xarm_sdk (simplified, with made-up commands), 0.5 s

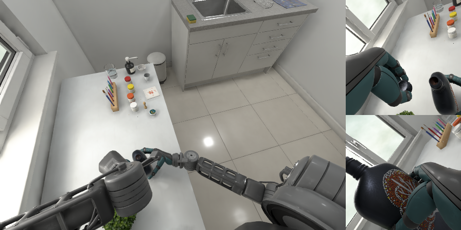R 403 -40 142, 13 99 -1, 99 -13 1, 96, tips 14 -12 122, 20 113 119, 3 112 123, -13 111 120. L 390 9 320, 1 0 -100, -97 -23 -1, 21, tips 15 -29 124, 21 -64 125, 4 -66 125, -13 -60 122. Base. Camera 210 -46 815, 38 -35 -85, -67 -74 0
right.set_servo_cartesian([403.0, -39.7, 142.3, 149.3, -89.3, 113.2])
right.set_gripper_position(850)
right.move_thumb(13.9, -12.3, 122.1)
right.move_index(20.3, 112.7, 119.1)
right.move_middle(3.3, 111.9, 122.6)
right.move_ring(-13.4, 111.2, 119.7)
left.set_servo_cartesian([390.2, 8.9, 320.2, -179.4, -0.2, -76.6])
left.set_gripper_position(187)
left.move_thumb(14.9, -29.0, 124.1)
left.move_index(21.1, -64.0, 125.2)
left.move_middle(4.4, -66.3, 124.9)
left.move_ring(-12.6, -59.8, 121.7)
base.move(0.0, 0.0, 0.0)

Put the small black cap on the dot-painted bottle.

right.set_servo_cartesian([404.3, -36.4, 135.6, 159.3, -86.9, 103.1])
right.set_gripper_position(839)
right.move_thumb(12.9, 23.7, 124.1)
right.move_index(21.1, 91.0, 124.9)
right.move_middle(4.2, 93.8, 125.1)
right.move_ring(-12.4, 97.3, 123.5)
left.set_servo_cartesian([392.0, 7.8, 316.9, -179.7, -4.0, -76.6])
left.set_gripper_position(57)
left.move_thumb(17.2, -54.6, 114.9)
left.move_index(20.1, -46.5, 119.1)
left.move_middle(4.8, -57.4, 121.3)
left.move_ring(-12.6, -59.4, 121.7)
base.move(-0.1, -0.2, 0.0)
